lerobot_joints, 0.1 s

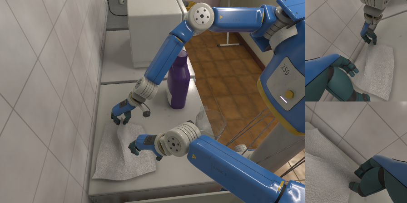R joints 97 26 -121 64 74 -36 83, 736 -60 59, 2 0 -100, 100 -6 2, 4, tips 17 43 123, 21 62 126, 4 62 125. L joints 76 63 -79 98 72 -45 33, 640 147 148, 0 0 -100, -88 47 -1, 60, tips 15 -9 124, 21 -84 125, 4 -84 125. Torso joints 652. Base. Camera 653 447 763, -7 -66 -75, -99 10 0
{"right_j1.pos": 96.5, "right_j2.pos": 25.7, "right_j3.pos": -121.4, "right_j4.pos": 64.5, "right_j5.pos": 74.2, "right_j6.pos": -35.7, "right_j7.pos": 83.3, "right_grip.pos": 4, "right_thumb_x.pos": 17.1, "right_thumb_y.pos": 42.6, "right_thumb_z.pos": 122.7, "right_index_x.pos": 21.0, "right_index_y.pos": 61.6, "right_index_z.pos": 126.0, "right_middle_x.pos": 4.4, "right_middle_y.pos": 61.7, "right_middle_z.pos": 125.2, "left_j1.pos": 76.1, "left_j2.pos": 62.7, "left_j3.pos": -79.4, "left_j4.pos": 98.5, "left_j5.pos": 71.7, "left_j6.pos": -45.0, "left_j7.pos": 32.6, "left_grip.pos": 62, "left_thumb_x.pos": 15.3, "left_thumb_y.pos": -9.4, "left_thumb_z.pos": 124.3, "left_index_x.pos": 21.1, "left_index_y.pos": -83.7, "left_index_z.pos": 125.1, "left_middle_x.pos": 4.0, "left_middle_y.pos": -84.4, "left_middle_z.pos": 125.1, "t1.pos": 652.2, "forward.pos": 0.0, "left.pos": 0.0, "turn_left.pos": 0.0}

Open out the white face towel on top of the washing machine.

{"right_j1.pos": 94.8, "right_j2.pos": 24.6, "right_j3.pos": -121.5, "right_j4.pos": 62.8, "right_j5.pos": 72.9, "right_j6.pos": -35.1, "right_j7.pos": 84.0, "right_grip.pos": 0, "right_thumb_x.pos": 16.1, "right_thumb_y.pos": 45.6, "right_thumb_z.pos": 121.7, "right_index_x.pos": 21.0, "right_index_y.pos": 53.6, "right_index_z.pos": 124.0, "right_middle_x.pos": 4.5, "right_middle_y.pos": 58.8, "right_middle_z.pos": 124.2, "left_j1.pos": 76.1, "left_j2.pos": 62.7, "left_j3.pos": -79.4, "left_j4.pos": 98.5, "left_j5.pos": 71.6, "left_j6.pos": -45.0, "left_j7.pos": 32.6, "left_grip.pos": 62, "left_thumb_x.pos": 15.3, "left_thumb_y.pos": -9.3, "left_thumb_z.pos": 124.3, "left_index_x.pos": 21.1, "left_index_y.pos": -83.9, "left_index_z.pos": 125.0, "left_middle_x.pos": 4.1, "left_middle_y.pos": -84.6, "left_middle_z.pos": 125.1, "t1.pos": 652.2, "forward.pos": 0.0, "left.pos": -0.1, "turn_left.pos": 0.0}
